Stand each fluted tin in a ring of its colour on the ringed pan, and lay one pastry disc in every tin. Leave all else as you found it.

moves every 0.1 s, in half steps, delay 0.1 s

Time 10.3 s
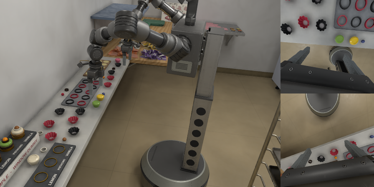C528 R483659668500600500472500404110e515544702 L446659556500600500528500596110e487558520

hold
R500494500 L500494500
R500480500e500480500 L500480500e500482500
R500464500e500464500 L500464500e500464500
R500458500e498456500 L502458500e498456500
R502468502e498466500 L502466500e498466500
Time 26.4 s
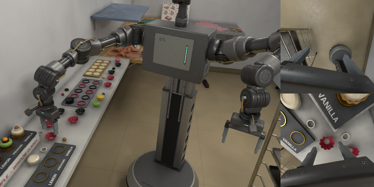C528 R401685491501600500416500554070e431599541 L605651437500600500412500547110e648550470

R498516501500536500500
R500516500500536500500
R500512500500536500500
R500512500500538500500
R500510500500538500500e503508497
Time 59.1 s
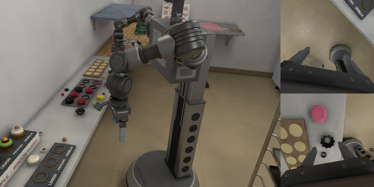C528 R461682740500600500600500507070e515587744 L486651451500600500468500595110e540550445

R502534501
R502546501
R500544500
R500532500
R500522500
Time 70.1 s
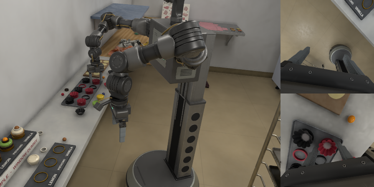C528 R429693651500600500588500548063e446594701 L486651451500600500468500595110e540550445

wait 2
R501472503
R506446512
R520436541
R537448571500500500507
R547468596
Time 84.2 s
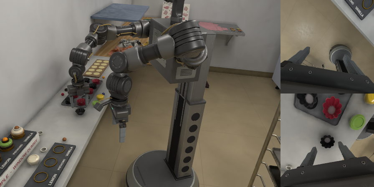C528 R423682549500600500588500548071e443592603 L486651451500600500468500595110e540550445

hold
R502522501
R502544501e503524493
R501550503
R499540502
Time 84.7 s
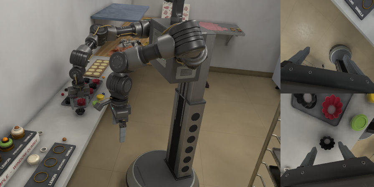C528 R423687549500600500588500548071e443595602 L486651451500600500468500595110e540550445

R500526500
R500518500500500500479
R500510500
hold
hold
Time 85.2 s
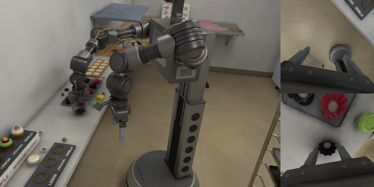C528 R423693550500600500588500548056e444599601 L486651451500600500468500595110e540550445

hold
hold
R502476501500500500490
R502450505
R499430530
R497432561
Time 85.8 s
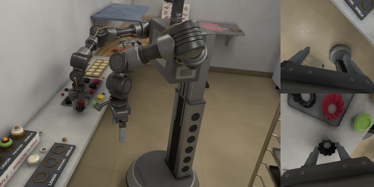C528 R423687550500600500588500548055e443596603 L486651451500600500468500595110e540550445

R496452591
R495476607e458472611
R496494615e464482616
R496500615e474486614
R497510612
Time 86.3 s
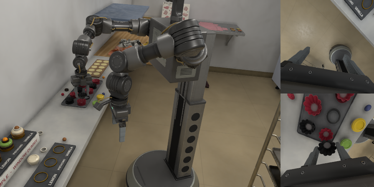C528 R422679574499600500588501548055e433587627 L486650451500600500468500595110e540549445

R498514601
R497518581
R497522556
R500516529
R500506509
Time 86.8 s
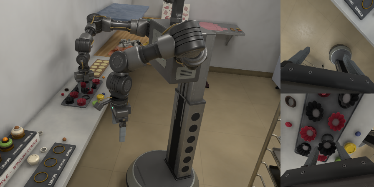C528 R421683595500600500588500548055e430588648 L486650451500600500468500595110e540550445

hold
hold
hold
R499520502
R499538502
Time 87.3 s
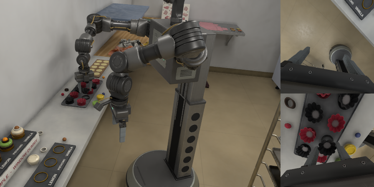C528 R421683595500600500588500548055e430589649 L486651451500600500468500595110e540550445

R500542500
R501530498
R500520500
R500512500498500499510
R500506500498500499508
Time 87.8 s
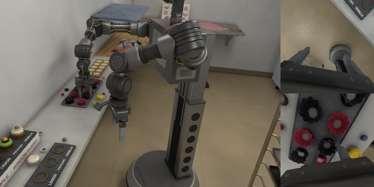C528 R421692595500600500588500548055e430594648 L486651451500600500468500595110e540550445

R502504501
hold
hold
hold
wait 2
R499474506
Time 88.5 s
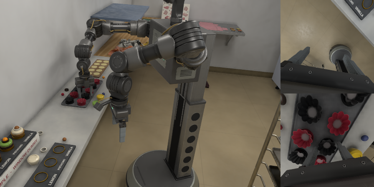C528 R421692595500600500588500548063e430595649 L486651451500600500468500595110e540550445

R499452515
R501448549e502454552
R506462585502500501460e506464580
R504478611500500500460e513476602
R506494616500500500460e519490609
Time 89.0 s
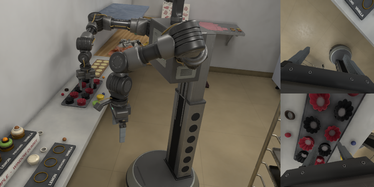C528 R422683607499600500588500548063e431588658 L486651451500600500468500595110e540550445

R504498615500500500460
R504500615501500498473
R505500614
R506500616
R507500614
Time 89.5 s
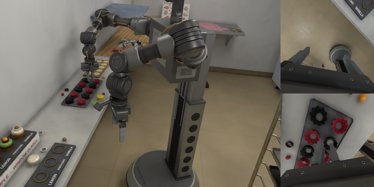C528 R423683636500600500588500548018e438586686 L486651451500600500468500595110e540550445

R504500615
R505500614
R505500614e562500583
R504500615e565500578
R504500615e566500571
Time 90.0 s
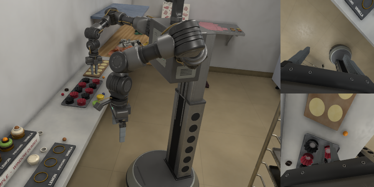C528 R425683665501600500588500548018e452587709 L486651451500600500468500595110e540550445

R504500615
R505500614501500503500
R506504612
R505506605
R504510584
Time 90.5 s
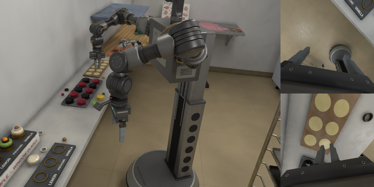C528 R426683694500600500588500548018e469589726 L486651451500600500468500595110e540550445

R502512561
R500508531
hold
R500498500
hold
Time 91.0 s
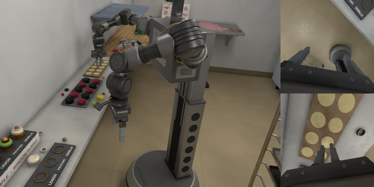C528 R426685705500600500588500548018e476591730 L486651451500600500468500595110e540550445

hold
R500518500
R500536500
R500540500
R500532500
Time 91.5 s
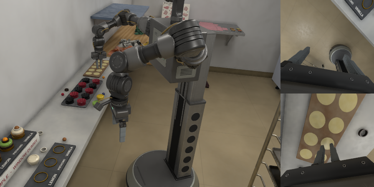C528 R426689705500600500588500548018e475591730 L486651451500600500468500595110e540550445

R500520500
R501512498500500500482
R503508499
hold
R500504500
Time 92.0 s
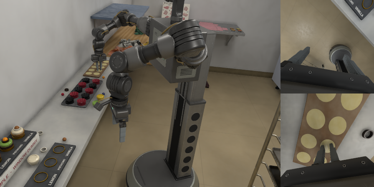C528 R426693705500600500588500548009e473592729 L486651451500600500468500595110e540550445

hold
hold
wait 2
R499478497500500500507
R499454488
R498442454
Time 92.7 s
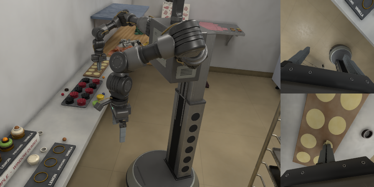C528 R426692705500600500588500548002e473592729 L486651451500600500468500595110e540550445

R496450420
R496468394
R495486386
R494496384
R494500384
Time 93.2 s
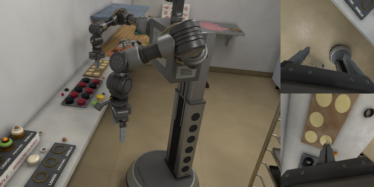C528 R426682685500600501588500548002e466589723 L486651451500600500468500595110e540550445

R496500385e432492429
R496500383e432490425
R496498385e436494420
R496500385e439498411
R494502384
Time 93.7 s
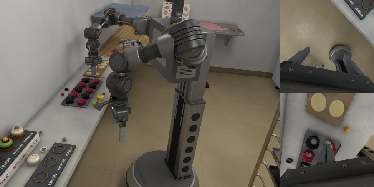C528 R424682656500600500588500548002e448588705 L486650451500600500468500595110e540550445

R494498384
R496500385
R496498385
R496500385e465502397
R496500385e472500391
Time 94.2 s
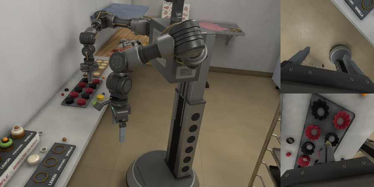C528 R423682626500600500588500548002e435589680 L486651451500600500468500595110e540550445

R495504386e477502391
R494506393e485506397 Le501500498
R497510414
R498510439
R498504468
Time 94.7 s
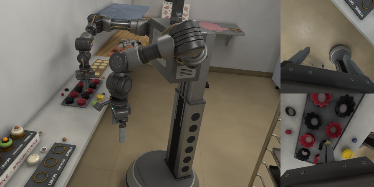C528 R421683599500600501588500548002e431590654 L486651451500600500468500595110e540550445

hold
hold
hold
hold
R501522498500500500490
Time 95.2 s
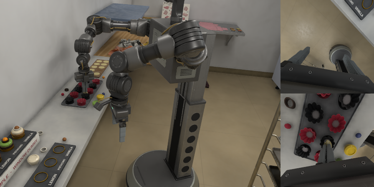C528 R421684595500600500588500548002e430591650 L486650451500600500468500595110e540550445

R501542498
R500544500
R497530501498500499510
R499514502500500500507
R502506501500500500500
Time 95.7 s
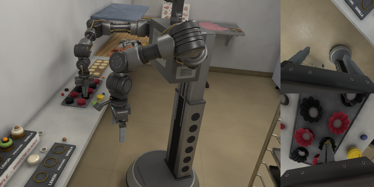C528 R421691595500600500588500548002e431596649 L486651451500600500468500595110e540550445

hold
R500500500
hold
hold
hold
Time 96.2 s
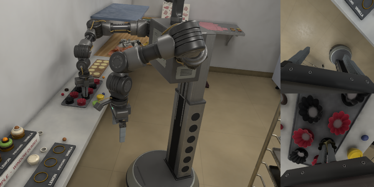C528 R421692595500600500588500548008e431597649 L486651451500600500468500595110e540550445

hold
hold
R500476504
R500454513
R502450546
R504462580500500500510e506468580 Le500500500
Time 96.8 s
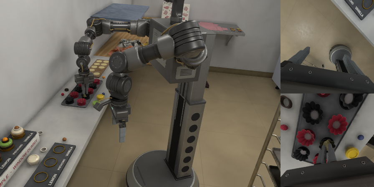C528 R421686597500600500588500548008e430594651 L486651451500600500468500595110e540550445

R503480606e510474600
R503492610e517488604
R504498611e523496604
R503500608e528498602
R503498608e534492601
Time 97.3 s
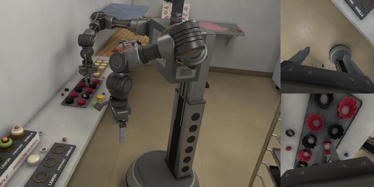C528 R422682623500600500588500548018e434589674 L486651451500600500468500595110e540550445

R505502609
R503500610
R502500612
R503500610
R503500610
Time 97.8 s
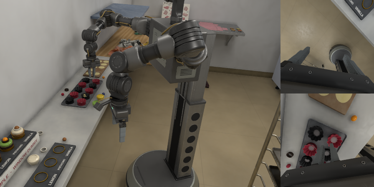C528 R423683651500600500588500548018e444588699 L486651451500600500468500595110e540550445

R503500608
R503502608
R504504606
R502508601
R502510579e542500538
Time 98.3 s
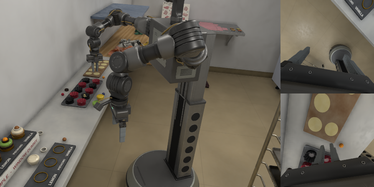C528 R424683678500600500588500548018e459590718 L486651451500600500468500595110e540550445

R502510556
R500504529
R499502511
hold
hold
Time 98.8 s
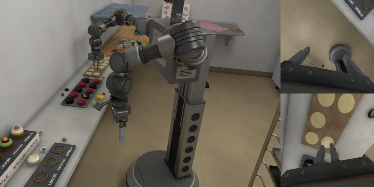C528 R424685688500600500588500548018e466590723 L486651451500600500468500595110e540550445

hold
R501518498
R501534498
R501538498
R500530500
R500522500
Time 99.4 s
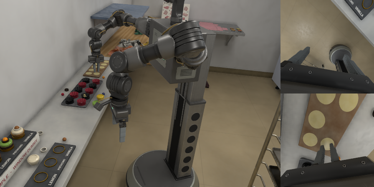C528 R424690688501600500588499548018e465592722 L486651451500600500468500595110e540550445

R500514500499500502482
hold
R502504501
hold
hold
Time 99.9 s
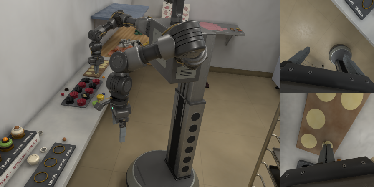C528 R424693688500600500588500548002e464593722 L486651451500600500468500595110e540550445

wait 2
R501478498500500500507
R501454489
R499442455
R501450420e464474465
R500468394
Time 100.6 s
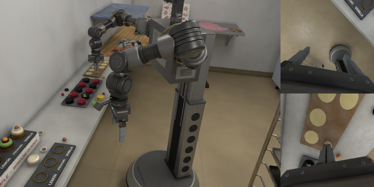C528 R424686685499600499588501548002e464591722 L486650451500600500468500595110e540550445

R500486385501500498500
R498498384
R497498386
R502500385
R503500384e443496411
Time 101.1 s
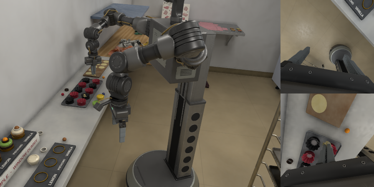C528 R424682656500600500588500548002e449588705 L486651451500600500468500595110e540550445

R501500383
R500500385
R499502386
R499506395
R499508415
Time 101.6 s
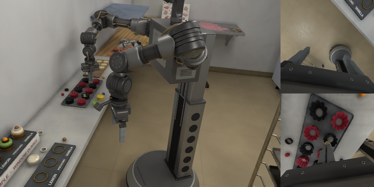C528 R424682627500600500588500548002e436589681 L486651451500600500468500595110e540550445

R500510440
R502506468
R501502489
hold
hold
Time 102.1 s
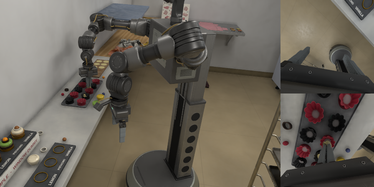C528 R424684613500600500588500548002e432591668 L486651451500600500468500595110e540550445

hold
R500522500500500500490e498506495
R500542500
R500544500
R499530502500500500510
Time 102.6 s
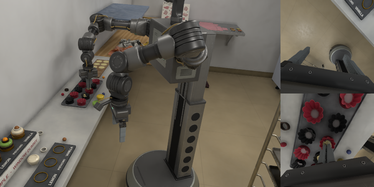C528 R424688614500600500588500548002e432592667 L486650451500600500468500595110e540550445

R500516500500500500507
R500508500
hold
hold
hold
